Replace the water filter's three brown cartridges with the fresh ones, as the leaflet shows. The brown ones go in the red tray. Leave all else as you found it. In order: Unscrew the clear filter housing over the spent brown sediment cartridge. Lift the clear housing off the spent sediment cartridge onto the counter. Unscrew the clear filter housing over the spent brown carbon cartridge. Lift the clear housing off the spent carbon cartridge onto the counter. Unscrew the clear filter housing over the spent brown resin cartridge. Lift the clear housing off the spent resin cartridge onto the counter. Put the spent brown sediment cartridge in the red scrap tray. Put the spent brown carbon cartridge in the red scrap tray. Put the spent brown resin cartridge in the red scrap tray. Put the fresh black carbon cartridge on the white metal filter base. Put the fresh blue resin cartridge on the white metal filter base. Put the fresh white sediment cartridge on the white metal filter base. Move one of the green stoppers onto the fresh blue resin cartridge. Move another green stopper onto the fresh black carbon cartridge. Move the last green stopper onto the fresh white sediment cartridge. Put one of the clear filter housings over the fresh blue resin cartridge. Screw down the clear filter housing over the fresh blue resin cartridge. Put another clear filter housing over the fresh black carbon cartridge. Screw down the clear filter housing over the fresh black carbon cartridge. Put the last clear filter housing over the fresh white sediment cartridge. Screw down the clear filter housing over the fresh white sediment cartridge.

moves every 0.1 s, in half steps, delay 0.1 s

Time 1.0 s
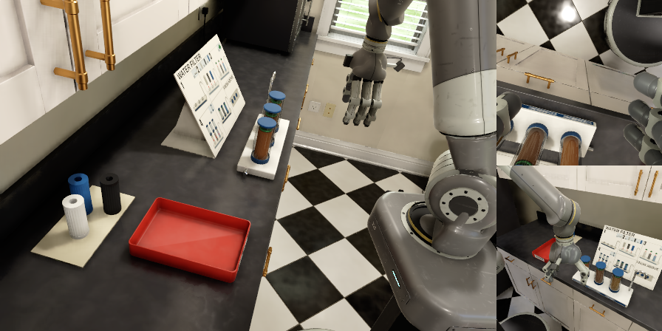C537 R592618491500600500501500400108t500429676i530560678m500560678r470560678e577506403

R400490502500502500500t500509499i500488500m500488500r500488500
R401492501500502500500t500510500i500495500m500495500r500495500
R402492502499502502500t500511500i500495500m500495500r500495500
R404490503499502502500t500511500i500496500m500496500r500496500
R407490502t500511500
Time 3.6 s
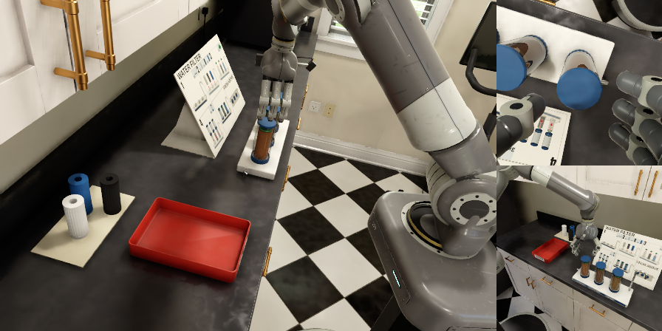C537 R535627493500600500502500400069t500453676i530545678m500545678r470545678e546524401

R496544500500516500500e451550493
R498552499500520500500e455552497
R500544500
R502528501500504500500
R503514499
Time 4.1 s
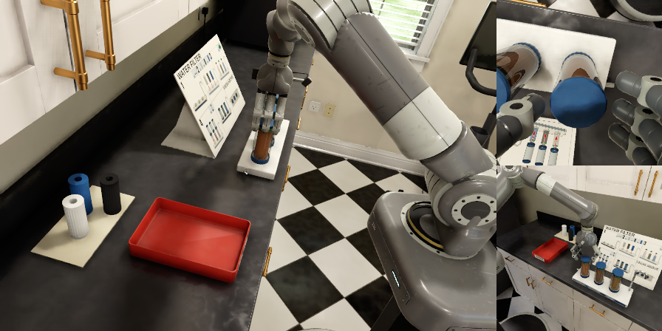C537 R534639493500600500489500401068t500453676i530544678m500544678r470544678e536535400

hold
hold
Rt500504500i500496500m500496500r500496500
Rt500505500i500495500m500495500r500495500
Ri500495500m500495500r500495500
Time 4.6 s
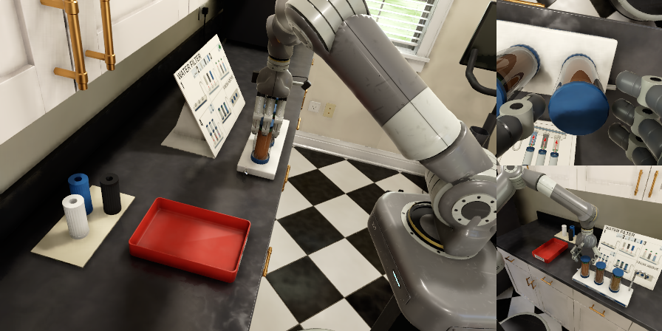C537 R534641493500600500488500401067t500453676i530544678m500544678r470544678e536536401

R500500500t500505500i500495500m500495500r500495500
Rt500505500i500495500m500495500r500495500
Rt500505500i500495500m500495500r500495500
Rt500500499i500495500m500500499r500495500
Rt500499500i500495500r500495500
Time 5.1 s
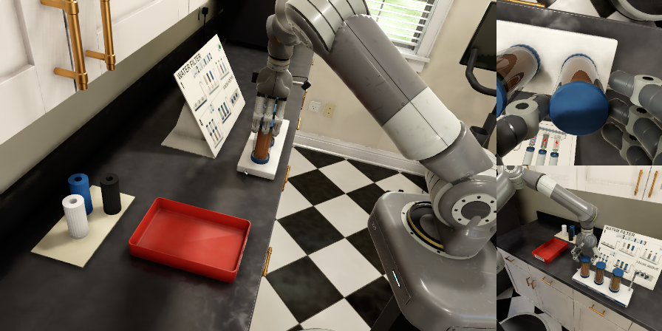C537 R534641493500600500488500401056t500459676i530536678m500538678r470536678e536536401

Ri500495500r500495500
Ri500495500r500495500
Ri500495500m500501501r500495500
Ri500495500r500495500
Ri500495500r500495500
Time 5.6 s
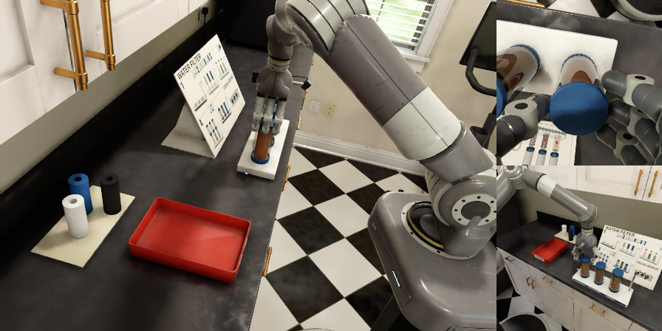C537 R534641493500600500488500401058t500458676i530529678m500539678r470529678e536536401

Ri500495500r500495500
Ri500495500r500495500
Ri500499500r500495500
Rr500495500
Rt500511498i500494498m500494499r500495498
Rt500522494i500488496m500488497r500491496
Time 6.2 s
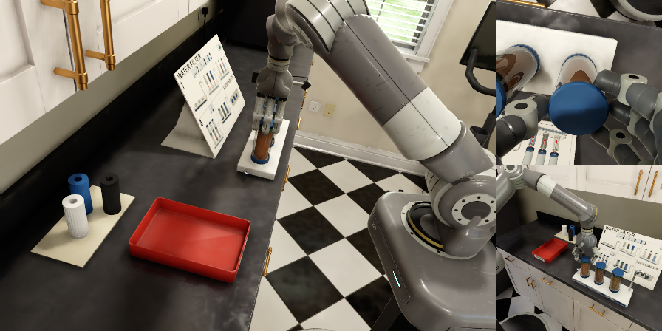C537 R534641492500600500488500401059t500458676i530525679m500540678r470522679e536536401

Rt500530490i500483494m500484496r500487494
Rt500528491m500486497r500487495
Rt500528492i500483495m500485497r500487496
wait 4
R500496500
hold
hold
R501496498502474501500
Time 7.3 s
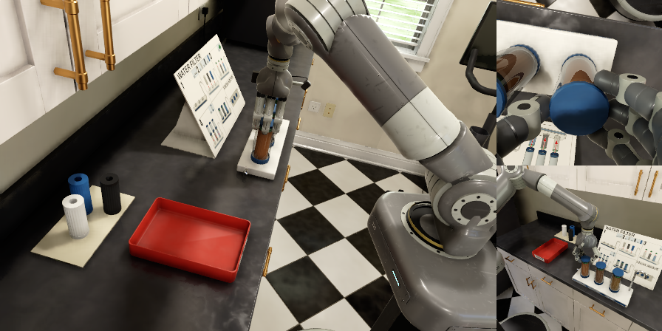C537 R534641493500600499488499401053t500461675i530523678m500537678r470520677e536536401

R501496498502444501500
R500496500500420500500
R500496500500404500500
R500496500502398501500
R500496500502396501500
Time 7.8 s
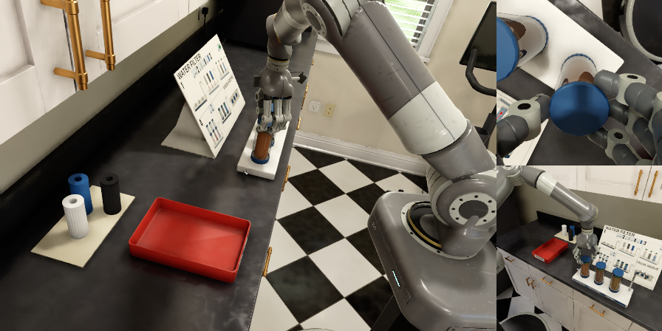C537 R534641492500600499544499410053t500461675i530523678m500537678r470520678e542530404

R500496500502398501500
R500496500500398500500
R499496502500398500500
R499496502499398502500
R499496502499398502500
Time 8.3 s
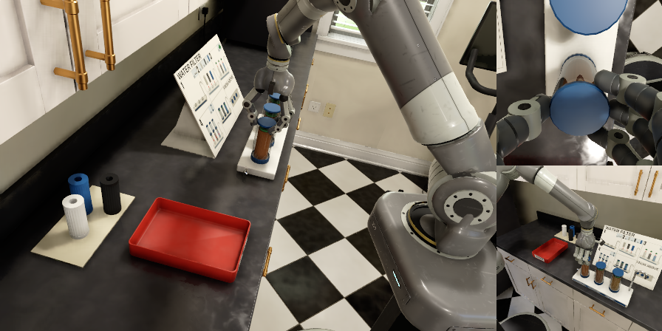C537 R534640492501600500599499489053t500462675i530523678m500538678r470520678e552522409

R499498502499398502500
R499496502501398503500
R499496502499400502500
R497496501500398500500
R497498501499398502500
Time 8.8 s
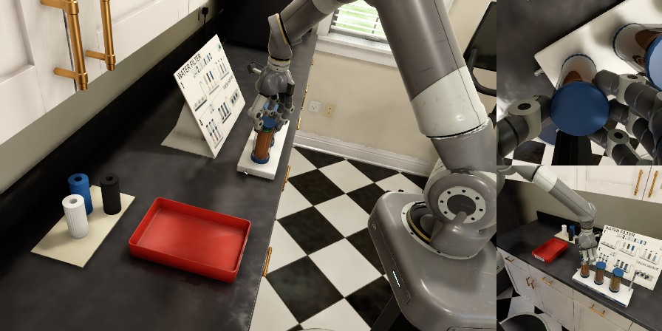C537 R535640492501600500563499577053t500462675i530523678m500538678r470520678e562518414

R497498501499398502500
R497496501499398502500
R496496500498398499500e534494522
R496498500498398499500
R496498500497400501500
